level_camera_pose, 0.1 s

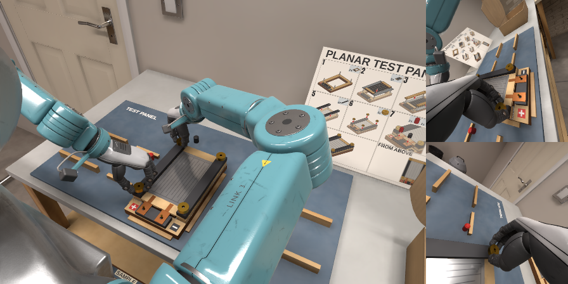R -88 547 614, 0 100 0, -48 0 88, 14, tips 11 32 123, 25 61 125, 6 63 125. L -175 546 453, 0 100 0, -96 0 -26, 15, tips 20 -32 124, 23 -63 126, 5 -61 125. Base. Camera 614, 0 67 74, 100 0 0
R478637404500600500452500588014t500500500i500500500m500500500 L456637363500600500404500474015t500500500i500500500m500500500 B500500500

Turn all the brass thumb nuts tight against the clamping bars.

R478637404500600500464500593000t509529488i497487495m499485494 L456637363500600500401500487000t495473489i498518493m500514493
